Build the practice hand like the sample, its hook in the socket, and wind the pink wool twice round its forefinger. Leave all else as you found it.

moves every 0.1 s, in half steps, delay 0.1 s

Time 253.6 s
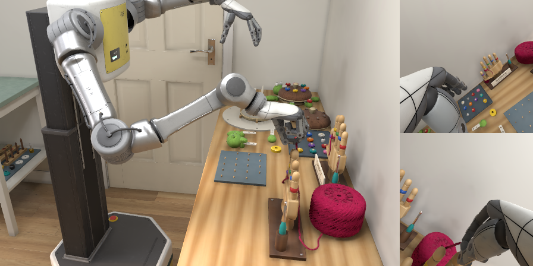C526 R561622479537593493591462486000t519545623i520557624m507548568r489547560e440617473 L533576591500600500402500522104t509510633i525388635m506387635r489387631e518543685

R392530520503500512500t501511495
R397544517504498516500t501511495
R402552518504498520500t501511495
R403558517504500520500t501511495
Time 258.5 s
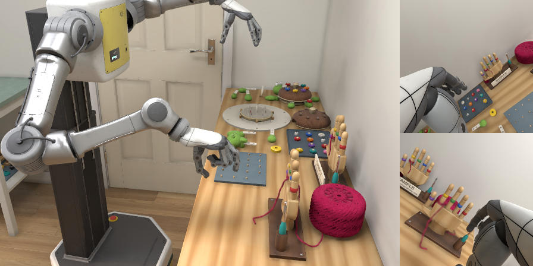C526 R511636467530595495594469485042t512511630i516591632m507547580r489543571e388618463 L533576591500600500402500522104t509510633i525388635m506387635r489387631e518543685

hold
hold
hold
hold
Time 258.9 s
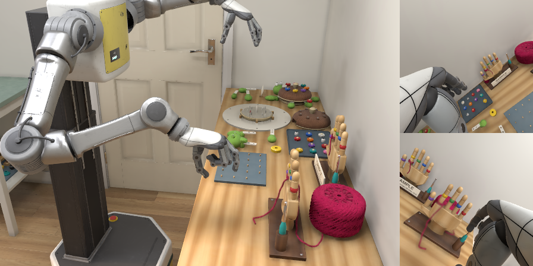C526 R511636467530595495594469485042t512511631i516591632m507547580r489543571e387617463 L534576591500600500402500522104t509510633i525388635m506387635r489387631e518543685

hold
hold
hold
hold
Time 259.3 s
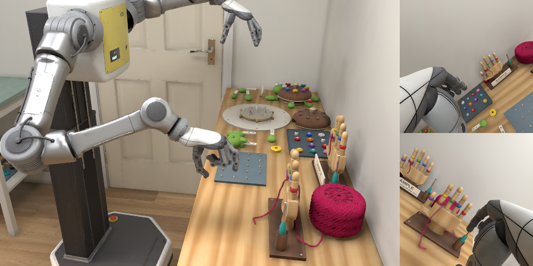C526 R511636467530595495594469485042t512511631i516591632m507547580r489543571e387618463 L533576591500600500402500522104t509510633i525388635m506387635r489387631e518543684

done
